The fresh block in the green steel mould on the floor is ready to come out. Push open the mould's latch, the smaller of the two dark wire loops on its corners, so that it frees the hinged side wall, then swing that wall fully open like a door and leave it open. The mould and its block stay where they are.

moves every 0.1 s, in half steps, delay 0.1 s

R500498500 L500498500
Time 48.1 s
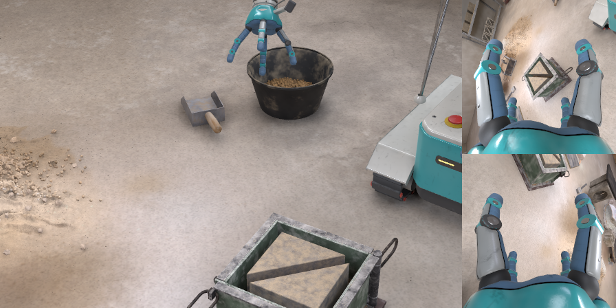C536 R512717641491562422401497510126t500427623i572500623m500572623r428500623e573652716 L601690517428547551561509579126t500573623i573500623m500427623r427500623e706677516

R502504501e507514495 L502504501e503502495
R501514503e518536487 L501516503e508508488
R501520503e522546482 L501522503e509512482
R500516500e520542483 L500514500e507508481
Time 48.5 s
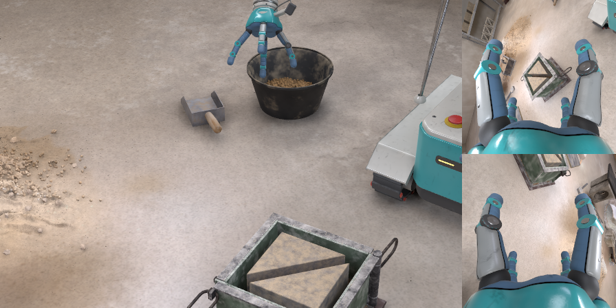C536 R513720641491562422401498510126t500427623i572500623m500572623r428500623e576658714 L601694517428547551561509578126t500573623i573500623m500427623r427500623e707678514

R499504497e512526488 L499500497e505498485
hold
hold
hold
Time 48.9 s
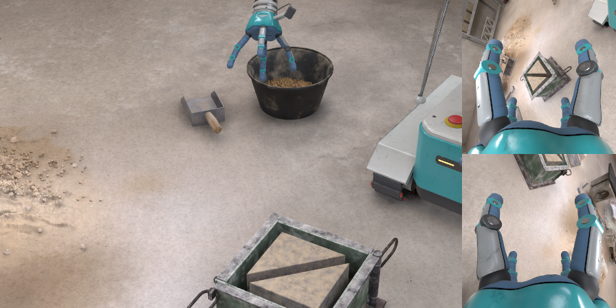C536 R512721641490562422401497510126t500427623i572500623m500572623r428500623e578661712 L601694517428547551561509578126t500573623i573500623m500427623r427500623e708678512

hold
R496508516506504501500t500507500i494500500m500494500r506500500
R491518531512510504500t500512500i488500500m500488500r512500500
R486532547518516504500t500511500i489500500m500489500r511500500
R482542558524522505500t500509499i490500499m500490499r510500499
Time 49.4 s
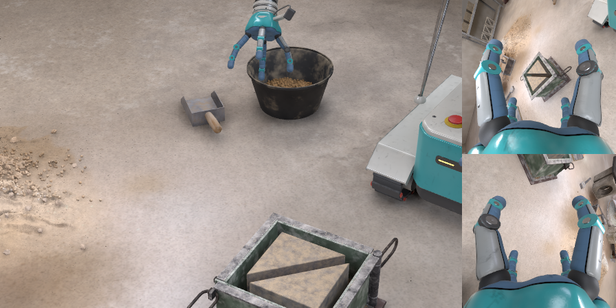C536 R511724645486566427401495515114t500437624i564500624m500564624r436500624e579660713 L601694517428547551561509578126t500573623i573500623m500427623r427500623e708678512

R481546560529524505500t500506500i490500500m500490500r510500500
R481548556529522505500t500505500i489500500m500489500r511500500
R477550551526522506500t500505500i488500500m500488500r512500500
R477550547526524506500t500506500i489500500m500489500r511500500
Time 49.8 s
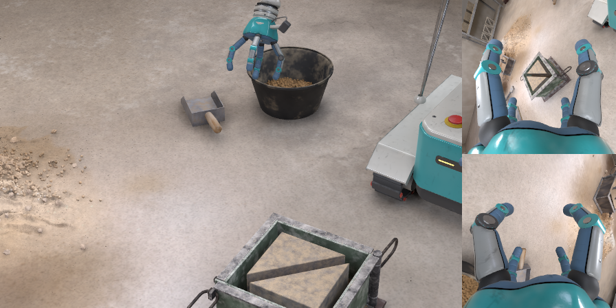C536 R506735658472579445405487529094t500445623i551500623m500551623r449500623e579659713 L601694517428547551561509578126t500573623i573500623m500427623r427500623e708678512

R478550540529524505500t500507500i496500500m500496500r504500500
R476550535529524505500t500508500i495500500m500495500r505500500
R474552530528524507500t500509500
R473552527529522505500t500500499i494500499m500494499r506500499
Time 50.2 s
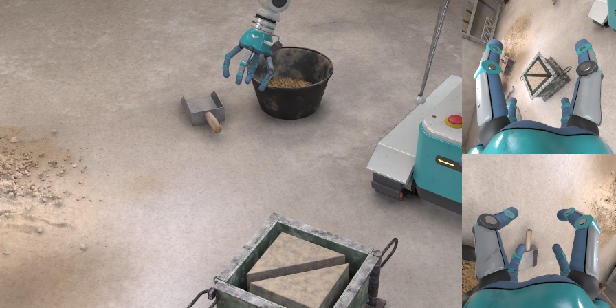C536 R500747667461586468413476542077t500453623i543500623m500544623r457500623e580667707 L601694517428547551561509578126t500573623i573500623m500427623r427500623e708678512

R472552524529522505500t500510499i480500496m500480496r520500496
R471554522528524507500t500503500i496500500m500496500r504500500
R473554518528522507500i504500501m500504501r496500501
R474556516529522505500
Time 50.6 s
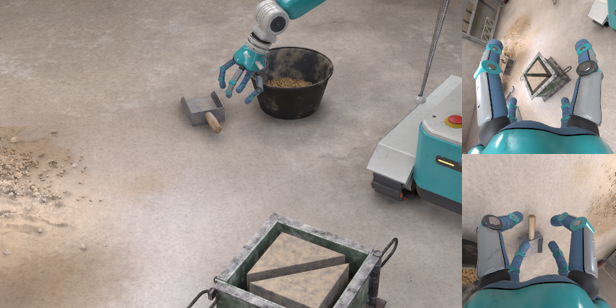C536 R494759672453588493422463550059t500460623i533500622m500533622r467500622e580680693 L601694517428547551561509578126t500573623i573500623m500427623r427500623e708678512

R474556516529524505500
R477552511526522506500i503500500m500503500r497500500
R487532505518514504500
hold
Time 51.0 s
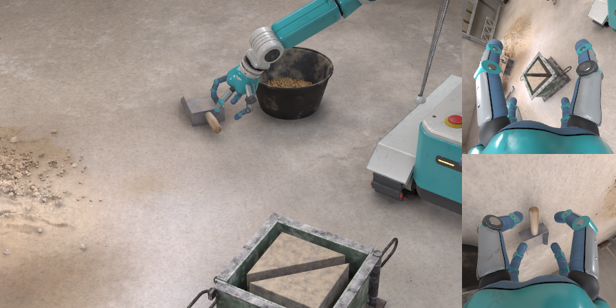C536 R489771675451585517432450553068t500459623i540500623m500540623r460500623e576689677 L601694517428547551561509579126t500573623i573500623m500427623r427500623e708678512

hold
R499496502
R499498502499498497500
R496500509495496491500
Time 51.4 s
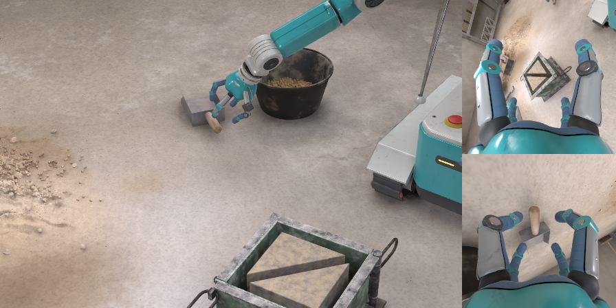C536 R489772675451585519432449553069t500459623i541500623m500541623r459500623e576689677 L601694517428547551561509578126t500573623i573500623m500427623r427500623e708678512

R491506518493496483500
R486518524490494475500
R480528528488492474500
R479534525492494480500
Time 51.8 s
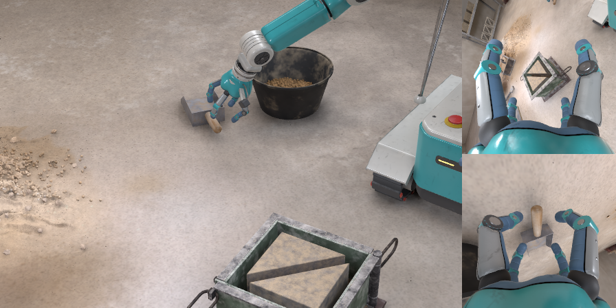C536 R487775679463592513424462553069t500459623i541500623m500541623r459500623e564685682 L601694517428547551561509578126t500573623i573500623m500427623r427500623e708678512

R481536520495498488500
R487534513
R490528506
R492524503
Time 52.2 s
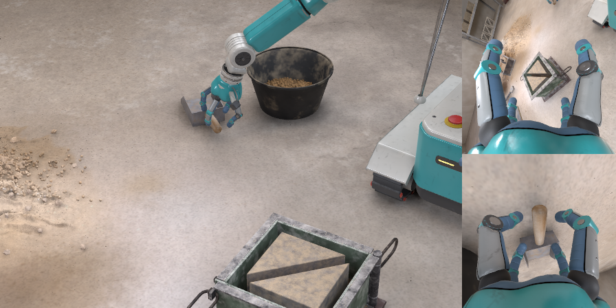C536 R484783682470595509420470552069t500459623i541500623m500541623r459500623e552684677 L601694517428547551561509579126t500573623i573500623m500427623r427500623e708678512

R493522501
R495512502
hold
hold
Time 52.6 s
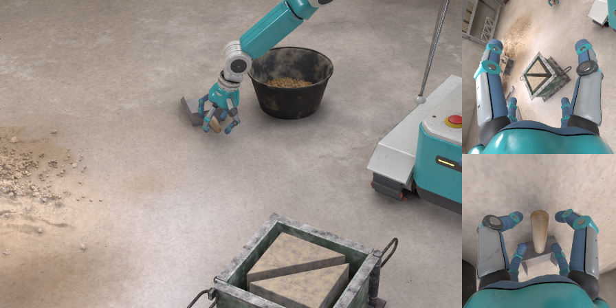C536 R482788683470595508420470552069t500459623i541500623m500541623r459500623e547684672 L601694517428547551561509579126t500573623i573500623m500427623r427500623e708678512

hold
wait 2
R503496499
hold
hold
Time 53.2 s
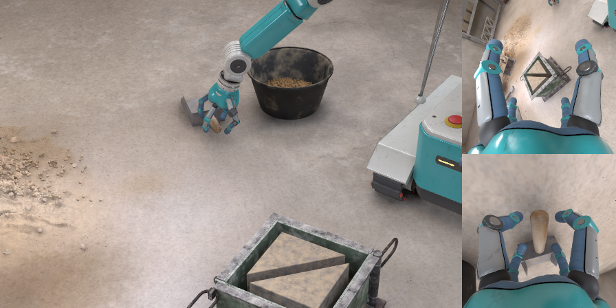C536 R482787683470595509420470552069t500459623i541500623m500541623r459500623e548684673 L601694517428547551561509578126t500573623i573500623m500427623r427500623e708678512

R500496500
hold
R500498500t500504500i496500500m500496500r504500500
R498500499t500505500i495500500m500495500r505500500
R494502499t500505500i495500500m500495500r505500500
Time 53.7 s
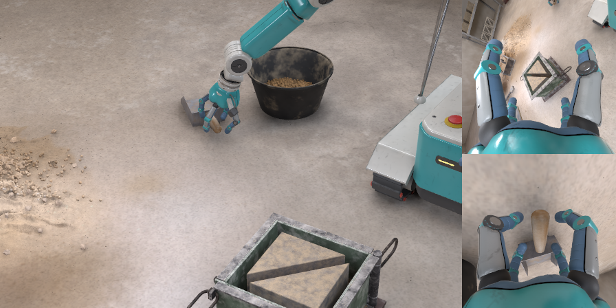C536 R482788683470595508420470552063t500462623i539500623m500539623r461500623e547684672 L601694517428547551561509578126t500573623i573500623m500427623r427500623e708678512

Rt500505500i495500500m500495500r505500500
Rt500505500i495500500m500495500r505500500
Rt500505500i495500500m500495500r505500500
Rt500505500i495500500m500495500r505500500
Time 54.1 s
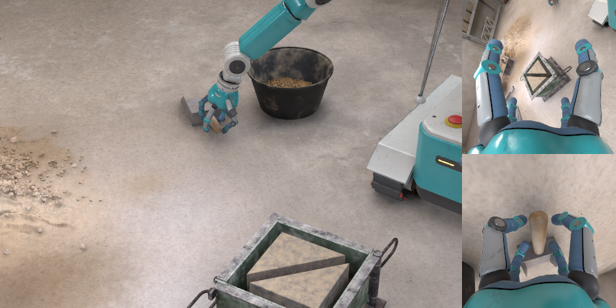C536 R482788682470595508420470552052t500468623i533500623m500533623r467500623e546683671 L601694517428547551561509578126t500573623i573500623m500427623r427500623e708678512

Rt500505500i495500500m500495500r505500500
Rt500505500i495500500m500495500r505500500
Rt500505500i495500500m500495500r505500500
Rt500505500i495500500m500495500r505500500
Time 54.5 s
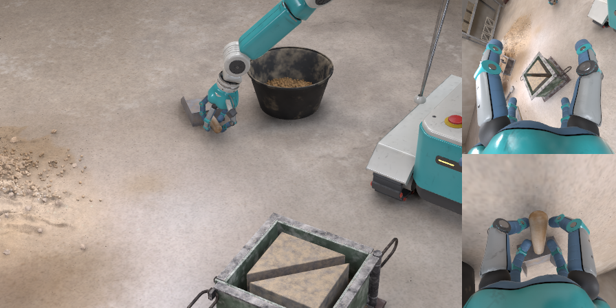C536 R482788683470595508420470552040t500474623i527500623m500527623r473500623e546683671 L601694517428547551561509578126t500573623i573500623m500427623r427500623e708678512

Rt500505500i495500500m500495500r505500500
Rt500501500i495500500m500495500r506500500
Rt500499500i494500500m500499500r503500500
Rt500506498i493500497m500492497r508500497
Rt500517492i479500489m500478489r522500489
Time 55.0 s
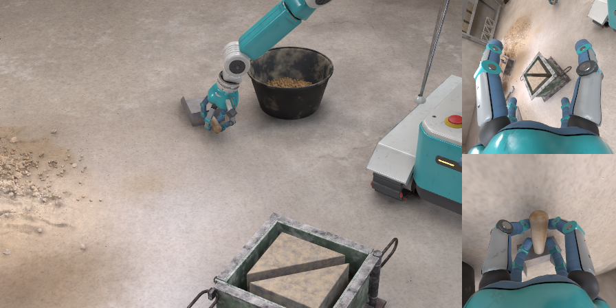C536 R482788683470595509420470552033t500478623i522500623m500523623r477500624e546683671 L601694517428547551561509578126t500573623i573500623m500427623r427500623e708678512

Rt500525486i468500478m500466479r534500478
R500496500500500500500t500526484i466500476m500464476r536500475
Rt500524485i467500477r535500476
R500494500
R501490498i468500478m500466477
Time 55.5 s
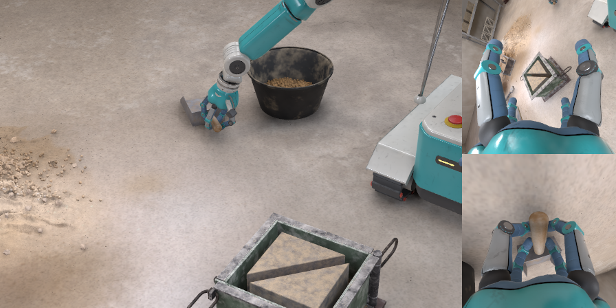C536 R482788683470595509420470552029t500480622i520500622m500522622r478500622e546683671 L601694517428547551561509578126t500573623i573500623m500427623r427500623e708678512

R502488496
R504486497
R504486497
R503486499
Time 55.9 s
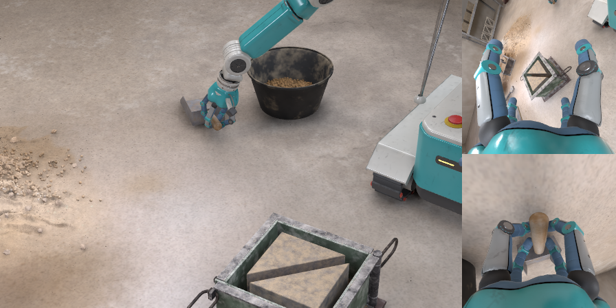C536 R482786682470595509420470552028t500481622i519500622m500522622r478500622e549684674 L601694517428547551561509578126t500573623i573500623m500427623r427500623e708678512

R501484498
R501484498t500522487i468501479r534501477
R501488498
Ri469501479m500465476r534501477
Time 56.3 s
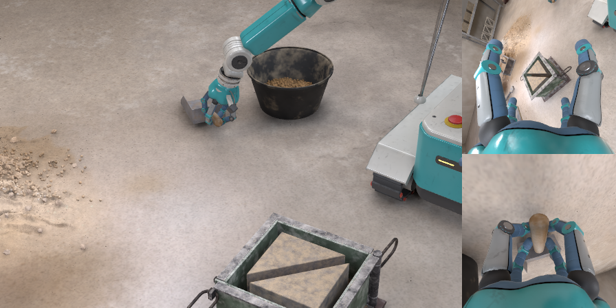C536 R482784682470595509420470553028t500481621i519500621m500522622r478500622e552684677 L601694517428547551561509578126t500573623i573500623m500427623r427500623e708678512

hold
R500496500
Ri469501479m499465477r534501477
R501490498498500499500i469501480m499465477r534501477
R502480496493500496500i469502480m499465477r534502477
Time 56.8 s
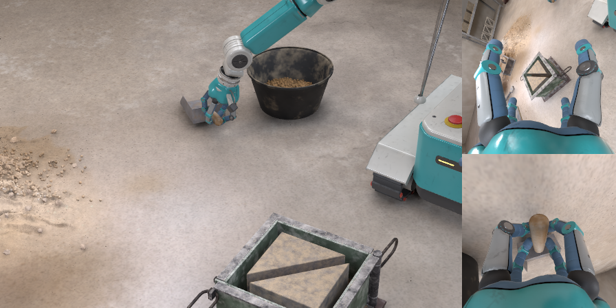C536 R482783682470595508420471553027t500481621i519500621m500522622r478500622e552684677 L601694517428547551561509578126t500573623i573500623m500427623r427500623e708678512

R504468493488500496500i469502480m499465477r535502477
R503458490484500496500i469502480m499465477r535502477
R504450488482500496500i470502480m499465477r535502477
R504446488482500496500t500521488i470502480m499465477r535502477
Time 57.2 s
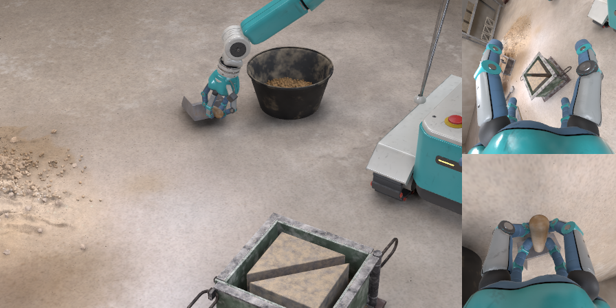C536 R483775680473596498420479556026t500482621i518500621m500522622r478500622e557682684 L601694517428547551561509578126t500573623i573500623m500427623r427500623e708678512

R504448487484500496500i470502480m499465476r534502477
R504454488487500496500i471502480m499465476r534502477
R504468491490498497500t500518489i473503481m499465476r535503477
R502482496i474503482m498465477r535503477
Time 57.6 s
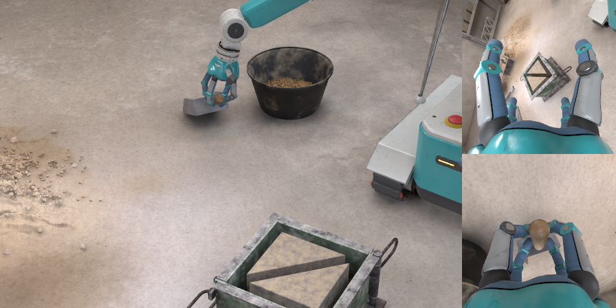C536 R484766677476596489419487557024t500485620i515500621m500522622r478500622e560679689 L601694517428547551561509578126t500573623i573500623m500427623r427500623e708678512

Ri474503482m498465476r535503477
Ri474504482m498465476r535503477
R500498500i474504482m498465476r535504477
R500492500496502498500t500516490i474504483m498465476r535504477
R500482500488502496500i475504482m498465475r535504476
